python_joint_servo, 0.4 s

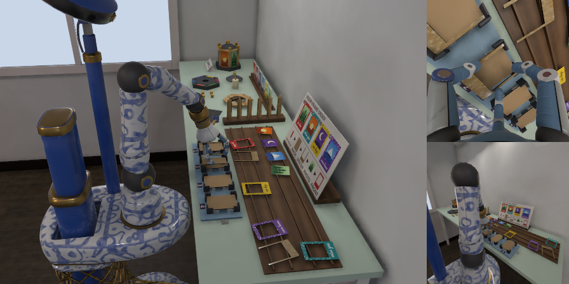R joints -35 -2 11 131 -21 39 124, 355 231 60, 31 -1 -95, 43 -89 15, 63, tips 0 -42 147, 31 18 145, -35 23 146. Torso joints 439. Base. Camera 208 -1028 895, 9 85 -52, 99 -11 0
arm.servo_j([-0.605, -0.034, 0.200, 2.286, -0.359, 0.687, 2.160])
arm.gripper.move(0.063)
arm.move_thumb(0.000, -0.042, 0.147)
arm.move_index(0.031, 0.018, 0.145)
arm.move_middle(-0.035, 0.023, 0.146)
torso.move(0.439)
base.move(0.000, 0.000, 0.000)

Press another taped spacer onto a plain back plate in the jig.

arm.servo_j([-0.602, -0.035, 0.198, 2.286, -0.358, 0.689, 2.156])
arm.gripper.move(0.049)
arm.move_thumb(0.000, -0.037, 0.146)
arm.move_index(0.030, 0.018, 0.145)
arm.move_middle(-0.030, 0.017, 0.145)
